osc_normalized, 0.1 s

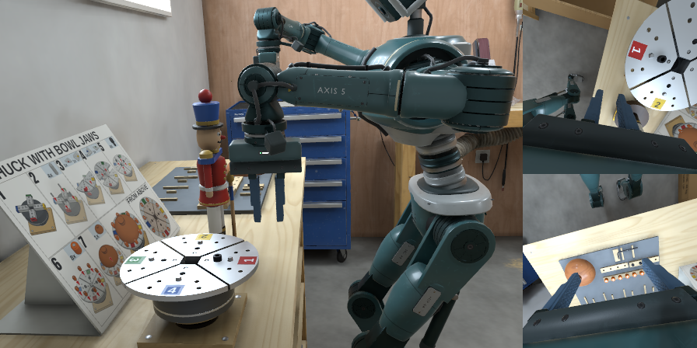R 402 -108 283, 0 0 -100, 0 100 0, 110. L 350 502 149, 0 1 -100, 100 7 0, 25. Base. Camera 262 1182 403, 14 -96 -26, -99 -12 -6

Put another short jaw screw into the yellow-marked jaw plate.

[0.000, 0.000, 0.000, 0.000, 0.000, 0.000, -1.00, -0.098, -0.116, 0.001, -0.002, 0.001, 0.099, 0.54, 0.000, 0.000, 0.000]
